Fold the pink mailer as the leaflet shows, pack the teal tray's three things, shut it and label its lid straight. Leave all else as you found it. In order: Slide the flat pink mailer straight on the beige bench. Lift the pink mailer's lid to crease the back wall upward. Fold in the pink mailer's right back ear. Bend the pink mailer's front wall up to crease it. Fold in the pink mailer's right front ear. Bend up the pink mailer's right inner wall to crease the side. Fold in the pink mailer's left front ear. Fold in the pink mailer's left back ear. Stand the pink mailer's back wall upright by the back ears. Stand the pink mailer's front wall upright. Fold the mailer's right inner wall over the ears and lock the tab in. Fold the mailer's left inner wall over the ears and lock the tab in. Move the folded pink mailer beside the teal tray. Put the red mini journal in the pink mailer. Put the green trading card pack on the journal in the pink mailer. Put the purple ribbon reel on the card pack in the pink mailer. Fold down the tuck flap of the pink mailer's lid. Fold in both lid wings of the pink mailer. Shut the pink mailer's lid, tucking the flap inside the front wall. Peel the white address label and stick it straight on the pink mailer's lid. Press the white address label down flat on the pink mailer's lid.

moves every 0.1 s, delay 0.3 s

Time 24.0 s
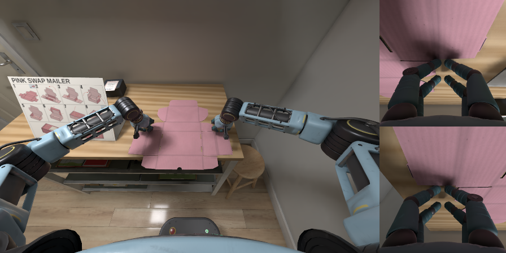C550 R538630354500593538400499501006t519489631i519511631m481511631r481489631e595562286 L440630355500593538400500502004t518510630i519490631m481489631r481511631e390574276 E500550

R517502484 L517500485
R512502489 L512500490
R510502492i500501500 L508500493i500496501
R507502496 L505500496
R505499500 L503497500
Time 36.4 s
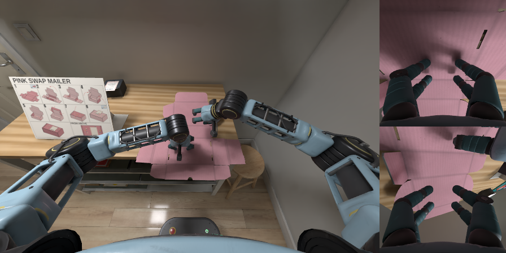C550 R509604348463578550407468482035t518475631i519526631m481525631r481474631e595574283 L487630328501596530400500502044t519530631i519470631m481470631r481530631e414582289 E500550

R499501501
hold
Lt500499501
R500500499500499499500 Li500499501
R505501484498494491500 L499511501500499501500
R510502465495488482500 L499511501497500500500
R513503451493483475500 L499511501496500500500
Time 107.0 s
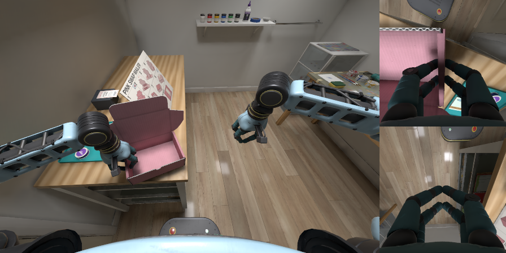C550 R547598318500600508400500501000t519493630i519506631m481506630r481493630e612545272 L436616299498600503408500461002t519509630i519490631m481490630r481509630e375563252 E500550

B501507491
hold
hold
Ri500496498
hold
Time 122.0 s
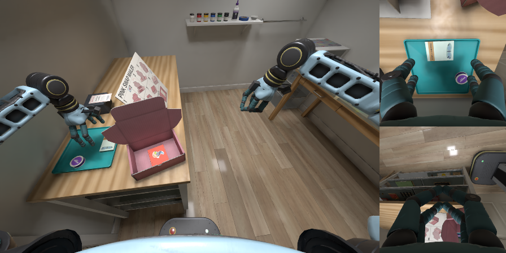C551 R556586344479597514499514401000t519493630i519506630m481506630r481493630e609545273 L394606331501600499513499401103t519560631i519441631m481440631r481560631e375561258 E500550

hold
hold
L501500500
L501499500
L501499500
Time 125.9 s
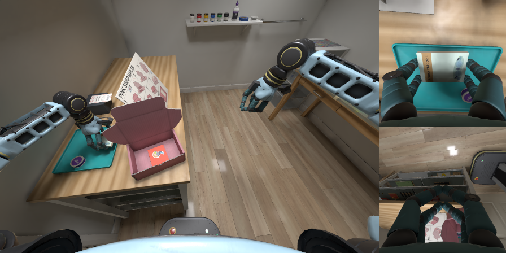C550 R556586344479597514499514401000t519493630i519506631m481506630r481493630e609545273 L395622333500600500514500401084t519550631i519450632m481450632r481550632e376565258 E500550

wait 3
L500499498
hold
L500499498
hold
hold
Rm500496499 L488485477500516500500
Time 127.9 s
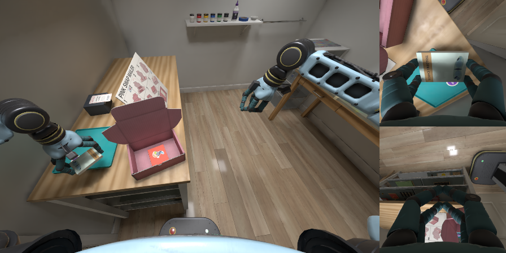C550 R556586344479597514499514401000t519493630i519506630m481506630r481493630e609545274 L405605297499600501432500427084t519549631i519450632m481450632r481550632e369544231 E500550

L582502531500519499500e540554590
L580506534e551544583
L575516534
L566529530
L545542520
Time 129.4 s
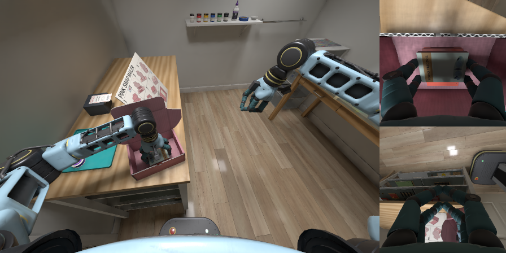C550 R556586344479597514499514401000t519493630i519506630m481506630r481493630e609545273 L460628314500600500409500459085t519550631i519449632m481449632r481550632e394579277 E500550

Lt500507500i500494500m500494500r500506500
hold
hold
hold
L500492499
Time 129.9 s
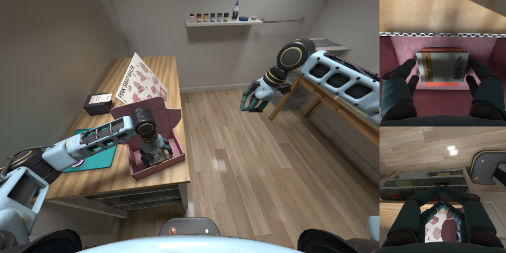C550 R556586344479597514499514401000t519493630i519506631m481506630r481493630e609545273 L460628314500600500409500459103t519560631i519440632m481441632r481559632e394579277 E500550

L499483498t500495500i500505500m500504500r500496500
Rm500497498 L493465493t500489499i500511499m500510499r500490499
L484452486t500489499m500510499r500490499
L469451477t500489499i500510499m500510499r500490499
L454460469t500487500i500511500m500511500r500489500
L441472466499501500500t500487500i500513500m500512500r500488500
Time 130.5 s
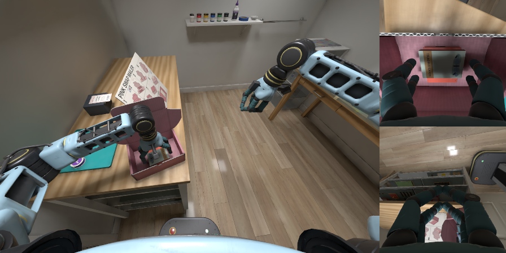C550 R556586344479597514499514401000t519493630i519506631m481506630r481493630e609545273 L460623314500600500409500459094t519555631i519445632m481444632r481555632e393578277 E500550

L434481465499502501500t500494500i500511500m500511500r500489500
L429488468499506501500t500496500i500505500m500505500r500495500
L427492472499510501500t500499500i500501500m500501500r500499500
L425497484499512501500t500495500i500505500m500505500r500495500
L424501496499512501500t500499500i500501500m500501500r500499500
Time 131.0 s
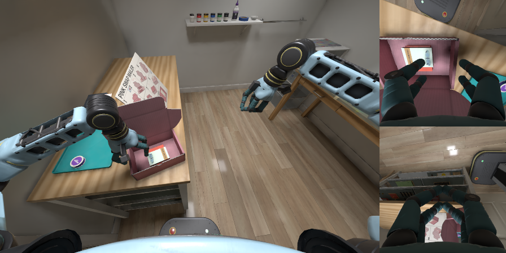C550 R556586344479597514499514401000t519493630i519506631m481506630r481493630e609545273 L441607303501600501408501460060t519537631i519461631m481460631r481539631e377566262 E500550

L423504506500511501500t500496500i500506500m500506500r500494500
L423505511500510501500t500501500i500500501m500501500r500499500e501479471
L423502515500510501500i500499500r500501500e501490483
L424499519500510501500i500498500m500499500r500502500
L425496522500510501500r500501500
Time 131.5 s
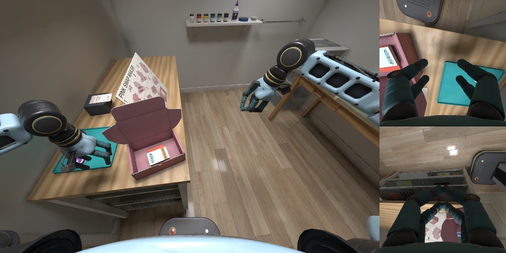C550 R556586344479597514499514401000t519493630i519506631m481506630r481493630e609545274 L406607299501600500403501476051t519533631i519466631m481465631r481534631e369543231 E500550

L430496522500510501500
L451497516
Rm500496499 L475498508
hold
hold
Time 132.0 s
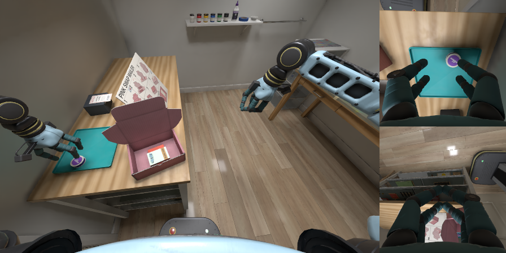C550 R556586344479597514499514401000t519493630i519506631m481506630r481493630e609545274 L375606307501600499400501490054t519535631i519465631m481465631r481535631e369545232 E500550

Ri500497498 L501499499
hold
L500507499
L500520499
L500531498500501500500
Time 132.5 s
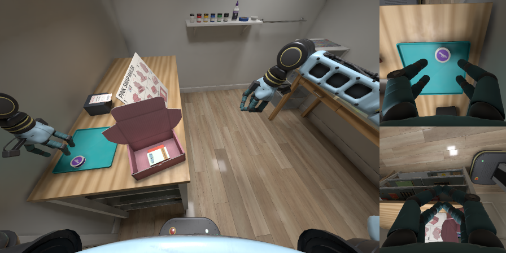C550 R556586344479597514499514401000t519493630i519506630m481506630r481493630e609545274 L371606309500600500400500492054t519535631i519464631m481465631r481535631e369545232 E500550

L500537498
L500539498
L500540498
L501537499
L501530499
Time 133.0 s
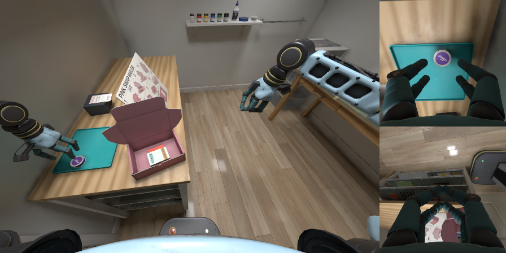C550 R556586344479597514499514401000t519493630i519506630m481506630r481493630e609545274 L371615309500600499400500492054t519535631i519464631m481465631r481535631e369546233 E500550

L501520499
L501512498
L501506499
hold
hold
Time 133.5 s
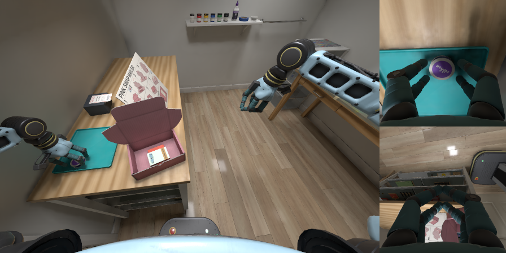C550 R556586344479597514499514401000t519493630i519506630m481506630r481493630e609545273 L371630308500600499400500493054t519535631i519464631m481465631r481535631e369550236 E500550

L500500499
Lt500488500i500512500m500512500r500488500
hold
Lt500488500i500512500m500512500r500488500
Ri500496499 Lt500499500i500503499m500503499r500497499
Lt500497499i500507498m500507498r500494498
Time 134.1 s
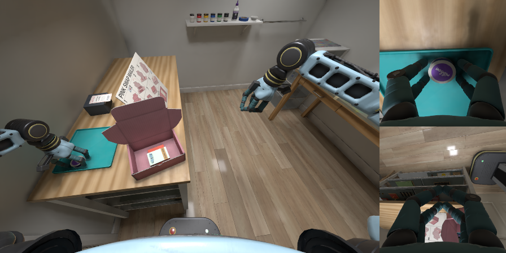C550 R556586344479597514499514401000t519493630i519506630m481506630r481493630e609545274 L371631308500600500400500493051t519533631i519466631m481467631r481534631e369550236 E500550

Lt500493498i500512497m500512497r500490497
L501496499t500491498i500512497m500513497r500488497
L501490499t500492498m500511497
L501479499
L500467499
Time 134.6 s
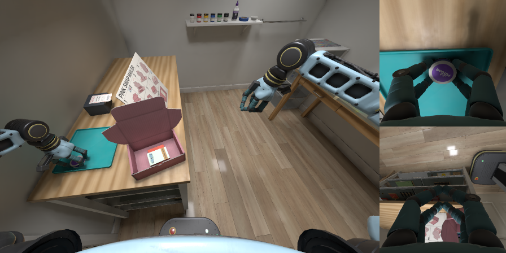C550 R556586344479597514499514401000t519493630i519506630m481506630r481493630e609545274 L371631308500600500400500493032t519524631i519476631m481476631r481524631e369550236 E500550

L500466499
L501477499
L501489499
hold
hold
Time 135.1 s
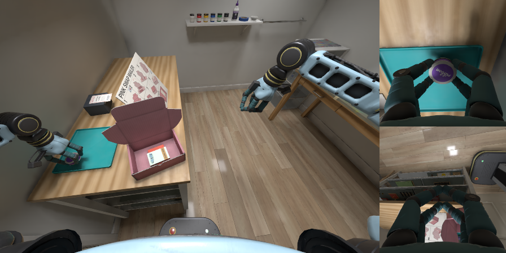C550 R556586344479597514499514401000t519493630i519506631m481506630r481493630e609545274 L371622308500600500400500493031t519523630i519476631m481476631r481524631e369547234 E500550

Rm500497498
L504498497500499500500
L523487491500496500500
L546476484500493500500
L562468478500491500500
L570467476500490500500
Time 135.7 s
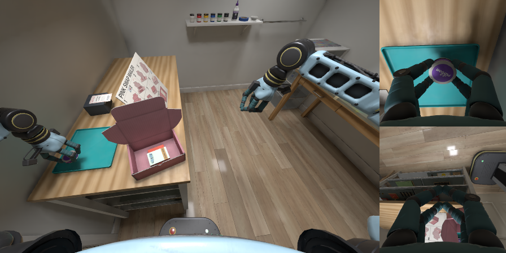C550 R556586344479597514499514401000t519493630i519506631m481506630r481493630e609545274 L371619308500600500400500492031t519523630i519476631m481476631r481524631e369547234 E500550

L575473479500490500500
L578482483500490499500
L581489486500490499500
L581493489500490499500
L580496502500488499500e508550562
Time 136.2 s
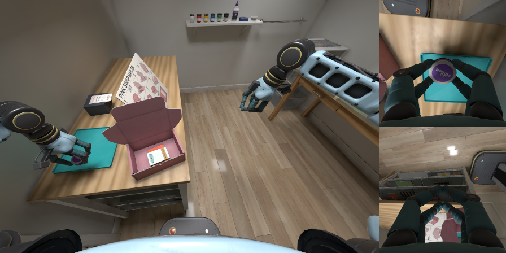C550 R556586344479597514499514401000t519493630i519506631m481507630r481493630e609545274 L395608301499600500402499480031t519523630i519476631m481476631r481524631e369542230 E500550

L578499516500487499500e521557578
L576502529500489499500e536556586
L574506535e547546582
L572512535e552532572
L566520532e550520558
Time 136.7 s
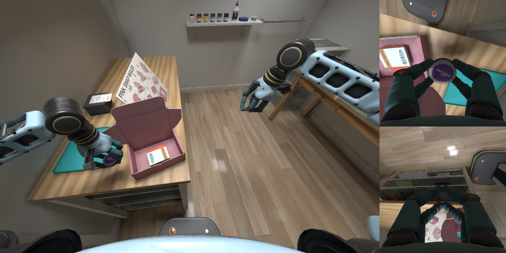C550 R556586344480597514499514401000t519493630i519506631m481507630r481493630e609545274 L431606301499600500407499463031t519523630i519476631m481476631r481524631e374563257 E500550

L550533523e536515536
L531542514
L514540506
Rm500496499 L504530501
L500519499
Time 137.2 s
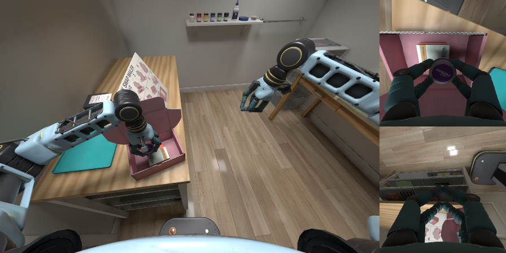C551 R555586344479597514499514401000t519493630i519506631m481507630r481493630e609545273 L458614314499600499409499459031t519523630i519476631m481476631r481524631e392573279 E500550

L499511499t500495498i500508498m500508498r500493498
Ri500497498 Lt500498499i500503499m500503499r500498499
Lt500501500i500499500m500499500r500501500
L500501499t500503500i500497500m500497500r500503500
Ri500497499 Lt500505500i500495500m500495500r500505500
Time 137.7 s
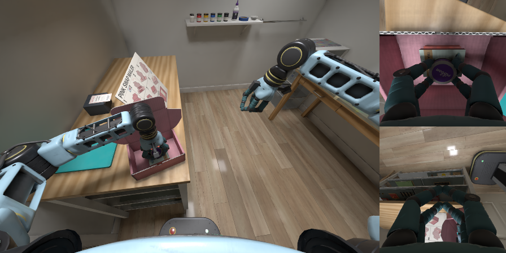C550 R556586344479597514499514401000t519493630i519506631m481506630r481493630e609545273 L460624315500600500409500459031t519524630i519476631m481476631r481524631e393576278 E500550

Lt500511500i500489500m500489500r500511500
hold
Lt500506500i500494500m500493500r500506500
hold
Lt500500501m500499500
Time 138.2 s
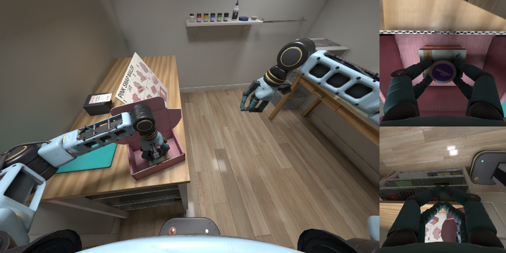C550 R556586344479597514499514401000t519493630i519506630m481506630r481493630e609545273 L460625315500600500409500459047t519532630i519469631m481469631r481531631e393576278 E500550

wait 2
L499492499
L499483498t499494500i500506500m500506500r500494500
L496467493t499488500i500512500m500512500r500488500
L491455486t500488499i500512500m500512500
Ri500496498 L480453478500502499500t500487500i500512500m500512500r500488500
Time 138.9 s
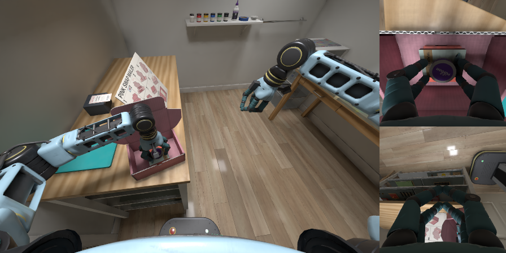C550 R556586344479597514499514401000t519493630i519506630m481506630r481493630e609545273 L460623315500600500409500459052t519534631i519466631m481465631r481534631e393575278 E500550

L468459472501506498500t500495500i500505500m500507500r500494500
L454472470502511496500t500495500i500505500m500505500r500496500
Ri500496499 L444483470502516494500t500499500i500502500m500502500
L438489470503519493500t500496499i500506499m500505499r500495499
L437492470503520493500t500499500i500503500m500503500r500497500
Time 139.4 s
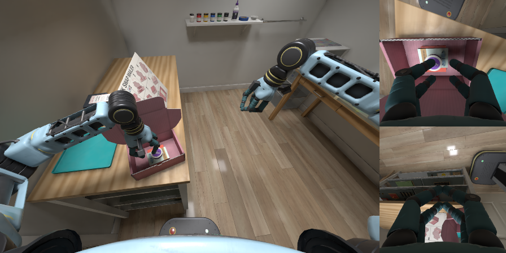C550 R556586344479597514499514401000t519493630i519506630m481506630r481493630e609545273 L451606306503600502406503465024t518520631i519479631m481479631r481521631e383568271 E500550

L437492470504521493500t500497499i500504499m500504499r500497499
L438492471504521494500t500501500i500499500m500499500r500501500
L438492471504520493500t500500501i500499501m500500501r500500501e507445414
L441493474504519494500t500501501i500499501m500499501
L457494481503514495500
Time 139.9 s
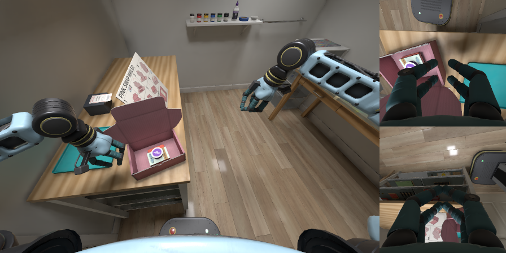C550 R556586344479597514499514401000t519493630i519506631m481506630r481493630e609545274 L425602295515599504401515493017t518517630i519484630m481483630r481517630e369546233 E500550

hold
hold
hold
hold
hold
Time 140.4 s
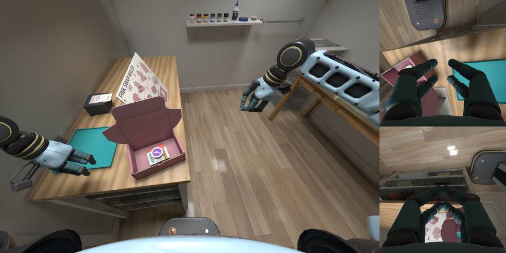C550 R556585344479597514499514401000t519493630i519506631m481506630r481493630e609545274 L409600289522597505403521512019t518517631i519483631m481482631r481518631e373535214 E500550

Ri500497498 B498499504
B493496515
B487491531
B481487547
Rm500497498 B476484558
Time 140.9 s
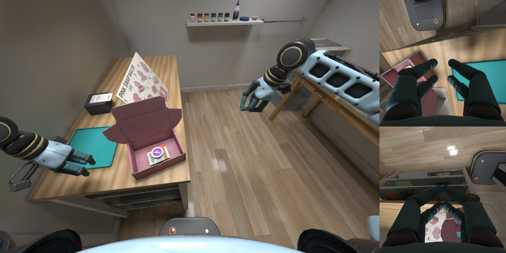C551 R556586344479597514499514401000t519493630i519506630m481506630r481493630e609545273 L409600288522598504403521512019t518517631i519483631m481482631r481517631e373535213 E500550

B472482565
B471481568
Rm500497499 B472481567
B475482562
B479485552
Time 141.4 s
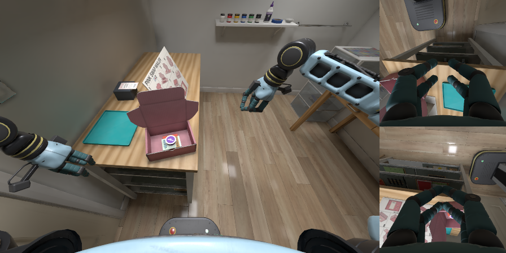C550 R556585344479597514499514401000t519493630i519506630m481506630r481493630e610545272 L409600288522598505403521512019t518517631i519483631m481482631r481517631e372535219 E500550

B484490538
B490494522
hold
hold
hold
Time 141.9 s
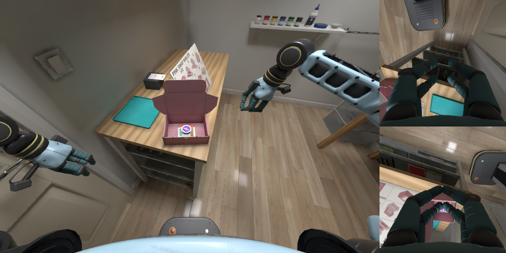C550 R556585345479597514499514401000t519493630i519506630m481507630r481493630e608545275 L409600289522598505403521512019t518517631i519483631m481482631r481517631e372535215 E500550

hold
hold
Rm500496499
hold
hold
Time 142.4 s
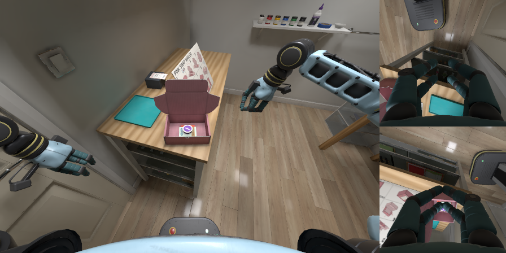C550 R556586344479597514499514401000t519493630i519506630m481507630r481493630e609545274 L409600288522598505403521512019t518517631i519483631m481482631r481517631e373535214 E500550

L510496519505509497500
L519492537510518494500
Ri500496499 L527490552513525492500
L529489556514527492500
L530489558515527491500
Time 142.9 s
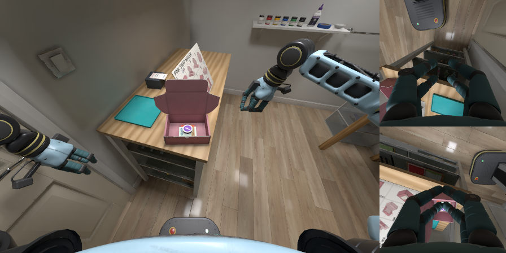C550 R556585344479597514499514401000t519493630i519506630m481506631r481493630e609545274 L411600292523597506404522517019t518517631i519483631m481482631r481517631e372535215 E500550

R498497500 L530488558516527491500
R484482506502500498500 L531489557516528491500
R468466514505500496500 L531488558516528491500
R455454520506500494500 L530489559516528491500
R450451523507501493500 L529489559516527491500
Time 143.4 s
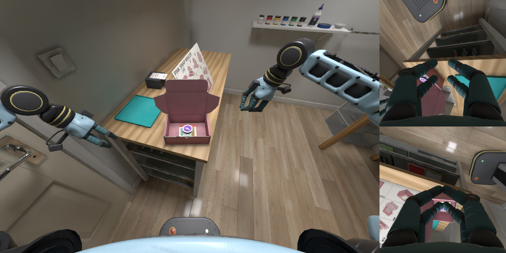C550 R554584345480597514499514401000t519493630i519506631m481506631r481493630e608544275 L424595318541590513425526561019t518517631i519483631m481482631r481517631e369551242 E500550

R446454523506501493500 L529489558516527491500e528521558
R444461524506501494500 L530488558516527491500e534516558
R439473525505501494500e434476527 L531488558516527491500e542511559
R436483527504502493500e424480524 L531488559516527491500e550506560
R432489528503502493500e413484519 L531489559516527491500e558498560
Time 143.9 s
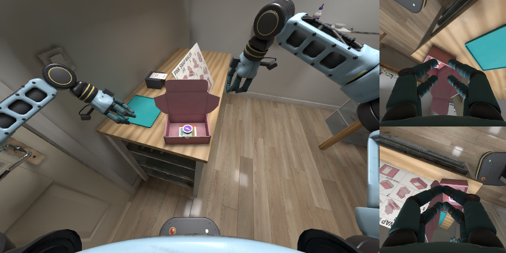C550 R534565355489597522501522402000t519493630i519506631m481506631r481493630e590534288 L437590342558581510459518590019t518517631i519483631m481482631r481517631e379562266 E500550

R434493527502502493500 L530490556516526492500
R453495518 L522493538512518494500
L513495518
R494498501502500500500 L506497504
hold
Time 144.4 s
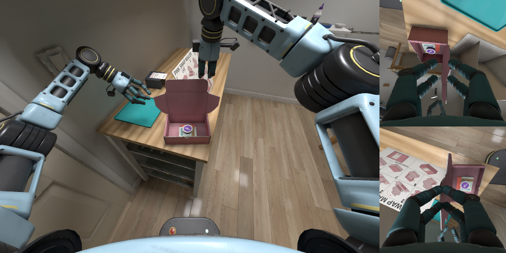C551 R508560366500597524500524403000t519493630i519506631m481506631r481493630e555528295 L450585365570571501497501600019t518517631i519483631m481482631r481517631e403561289 E500550

Rm500497498
Ri500497498
hold
R501502498
R501511497
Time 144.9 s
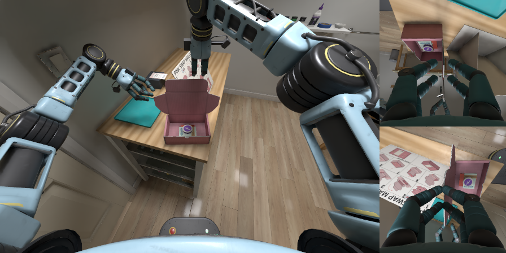C550 R506560367500597526500526403000t519493630i519506631m481506630r481493630e552528296 L451585367571570502499498600019t518517631i519483631m481482631r481517631e404560291 E500550

R501520497
R501519498500499500500
R501511498
R501503497
R501500495t500504499i500493498m500492497r500507497
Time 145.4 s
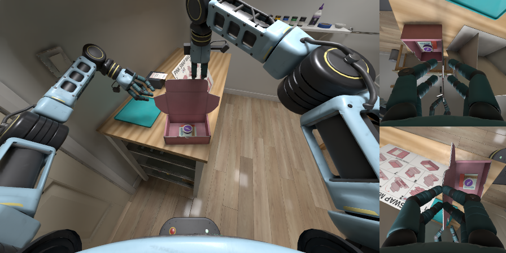C551 R505565367500597526501526403000t519493630i519506630m481506630r481493630e554530296 L451585367571570502499498600019t518517631i519483631m481482631r481517631e404560291 E500550

R501500492
R502500488m500492498r500508498
R502502478t500505498r500508497
R502504469500500500500i500494497r500509497
R502507461503500500500m500492497e534499496
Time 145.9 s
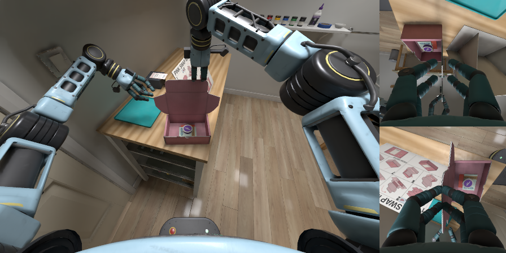C551 R506565366500597526501526403000t519494630i519504630m481505630r481494630e557530296 L451585367571570502499498600019t518517631i519483631m481482631r481517631e404560291 E500550

R502510459505500500500i500493497e534499495
R502510467506500500500r500509496
R502509480505500500500
R501507497505500500500m500491496r500509496
R501507508505500500500r500509497
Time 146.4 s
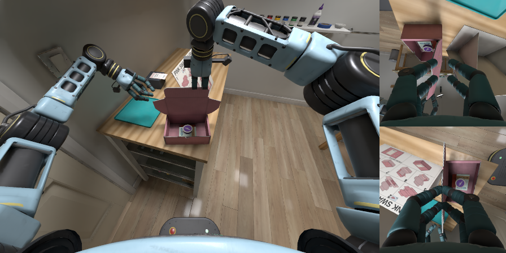C550 R506568352500595532501532405000t519494630i519505630m481504631r481494631e570530295 L451585368571570502499498600019t518517631i519483631m481482631r481517631e404560291 E500550

R501511516508500500500
R501517518511500500500
R501527515515500500500
R502534510518500500500
R502536503519500500500
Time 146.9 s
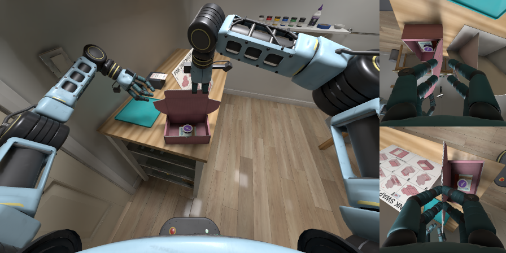C550 R506569355499591542501542409000t519495630i519504630m481504631r481495630e572531296 L451585368571570502499498600019t518517631i519483631m481482631r481517631e405561293 E500550

R501534498519500500500
R501533497517500500500e508512500
R501532500516500501500e504512501
R501529505512500501500r500509496
R501525508509500500500i500493497
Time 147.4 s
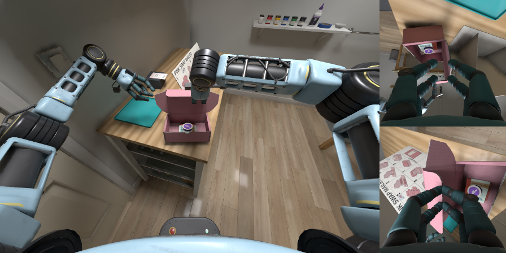C551 R506581356500578562501562422000t519495630i519504630m481504631r481495631e577535294 L451585367571570502499498600019t518517631i519483631m481482631r481517631e405560291 E500550

R501517507t500506498i500491496m500490495r500511495
Rt500507497i500489495m500488494r500513494
Rt500508497i500488494m500487494r500514493
Rt500509496i500487493m500485493r500516492
R501501500500500500500t500503499i500495498m500494498r500507497
